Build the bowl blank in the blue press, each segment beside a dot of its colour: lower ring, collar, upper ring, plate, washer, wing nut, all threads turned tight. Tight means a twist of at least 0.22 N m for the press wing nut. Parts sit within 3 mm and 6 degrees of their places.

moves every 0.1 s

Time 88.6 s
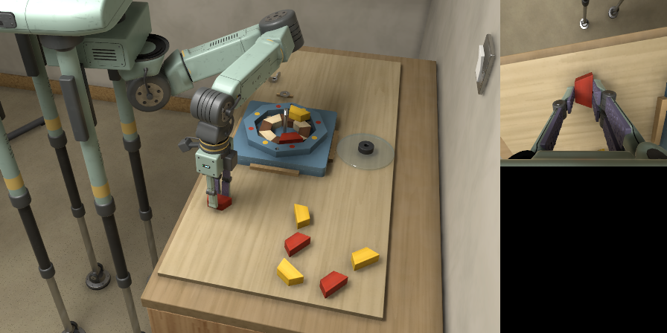C540 R475717482500600500539500592029e513656564

R506483512500498500500
R515477528500494500490
R523476545500491500500
R528479555500489500500
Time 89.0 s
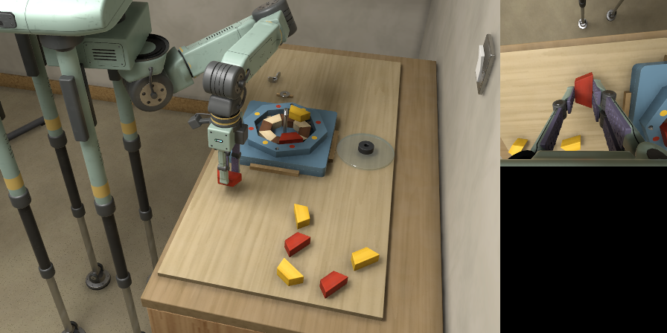C540 R482707496500600499530501595029e509655579

R530483559501488500500
R530486559501487500500
R531488559501487500500e458503561
R531489560501487500500e451496556
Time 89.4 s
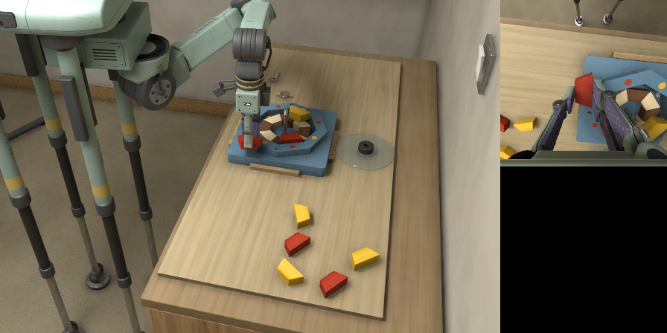C540 R493701518500600499514501599029e494660607

R531490560501487500500e447492549
R532492561501487500500e446493542
R530495559501488500500e449492532
R529497556501489500500e454491524
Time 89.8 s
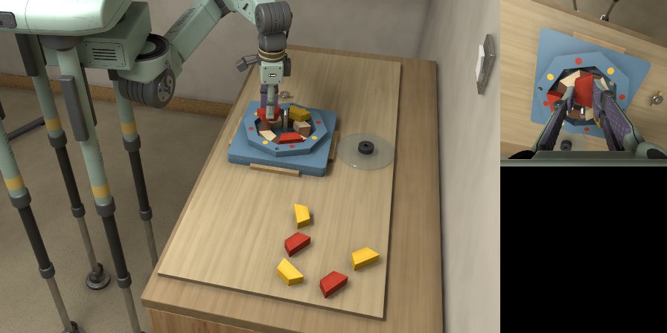C540 R507698547499600499493501600029e472657625

R525499547501490499500e467496516
R516502530501493499500
R508505516
R504505506501499500500
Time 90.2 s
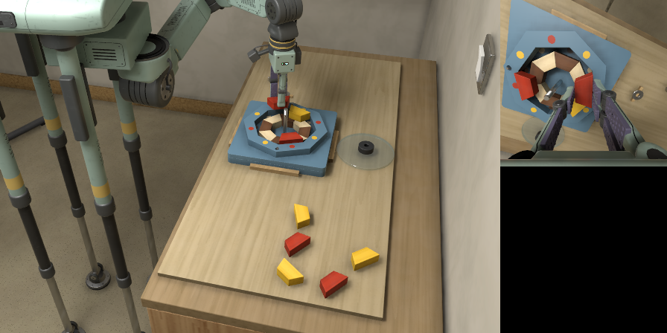C540 R513699558500600499485500599029e463658630

R501504501
hold
hold
hold
R501504500500500499500
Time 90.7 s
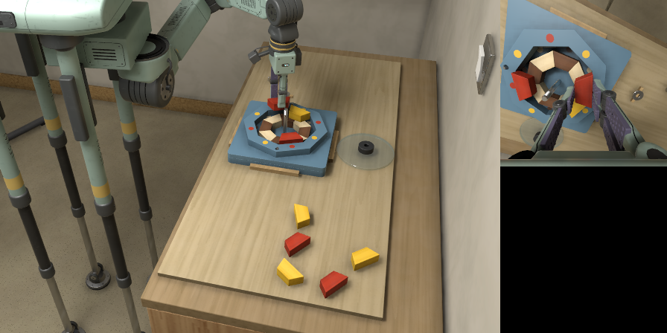C540 R513700558499600500485500599029e463658631

R501508500
R501511500
R500511500
R501510500
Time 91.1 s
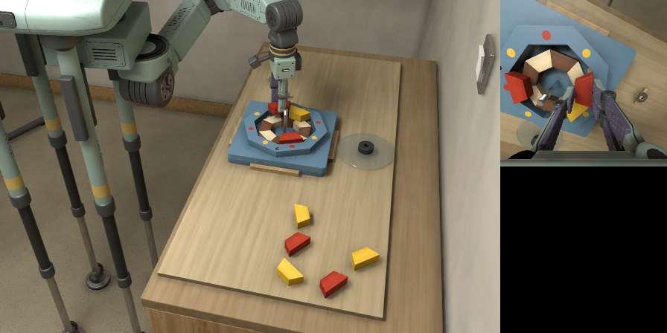C540 R514703558500600500485500599029e463660631

R501508501
R501506501
R500504501500500500510
R500502501500500500507
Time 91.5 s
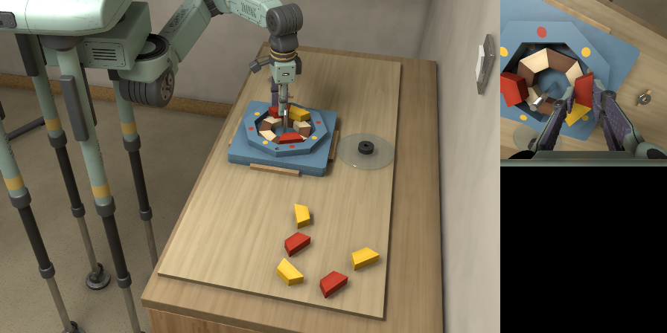C540 R514706559500600500485500599030e463662632

hold
hold
hold
hold
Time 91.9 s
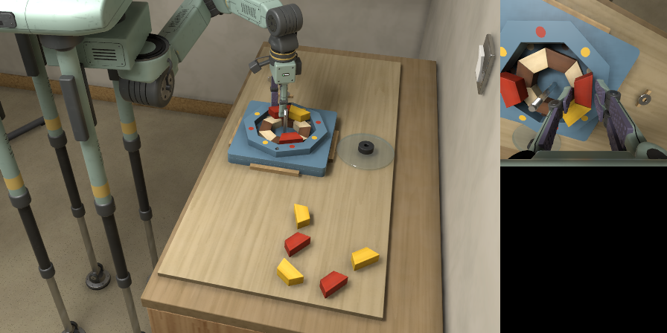C540 R514707559500600500485500599038e463662632

hold
hold
R500490499
R500478496500501500509
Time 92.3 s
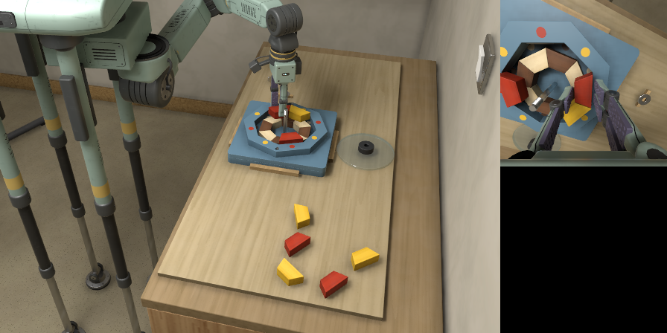C540 R514705559500600500485500599036e463661632

R500463485500504500500
R500455471500507500500e520470479
R500461455501510500500e531469470
R499472442500513500500e539473462
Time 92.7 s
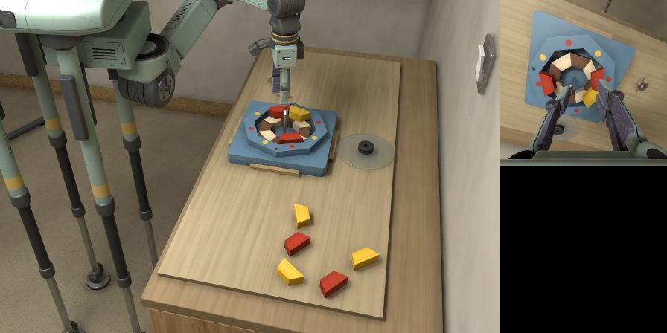C540 R514689547501600500494500600045e471650623

R499486436500515500500e542480458
R499494434500516500500e542484454
R499500434499516500500e540489451
R500504432499516500500e544501447
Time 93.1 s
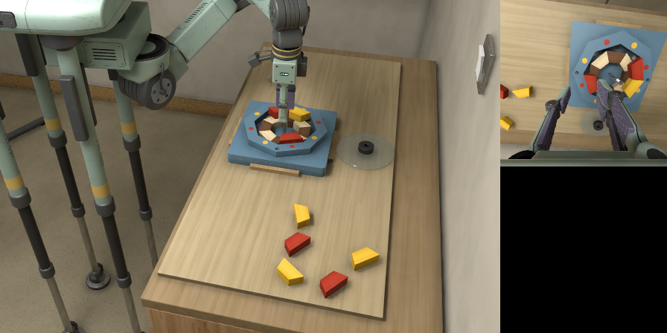C540 R514685523500600501514499599045e489643604

R500509432499516500500e546512443
R499512432499516500500
R499514434499516500500
R499515434499516500500
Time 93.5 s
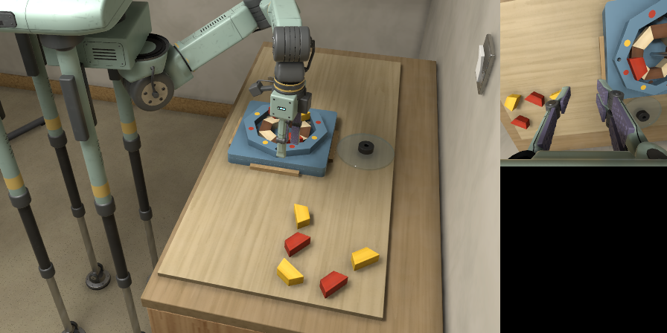C540 R513688495500600501537500593045e505646579

R500517435499516499500
R500519434499516499500
R500520435499515500500
R500521436499515500500
